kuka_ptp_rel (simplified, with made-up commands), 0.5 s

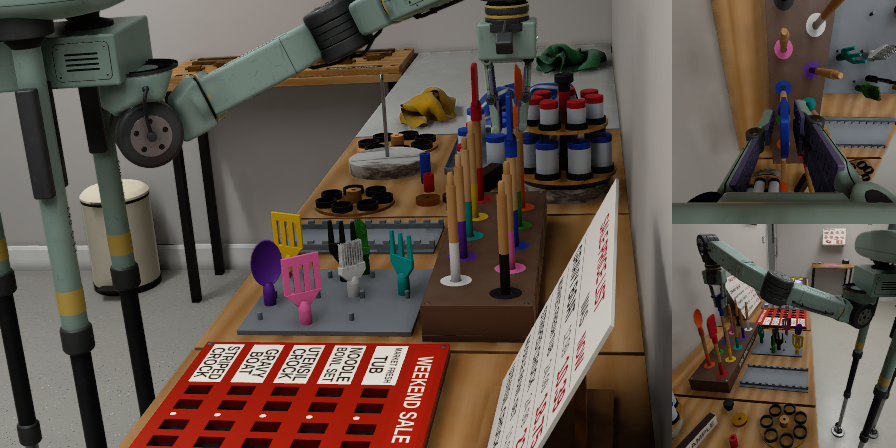R joints -24 110 79 62 76 109 53, 817 -101 259, -1 0 -100, -99 11 1, 24. Torso joints 615. Base. Camera 757 -1766 655, -12 94 -31, 99 10 -8

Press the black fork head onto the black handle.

PTP_REL {A1 0.63, A2 1.08, A3 -0.30, A4 -1.62, A5 -0.36, A6 1.07, A7 0.62}
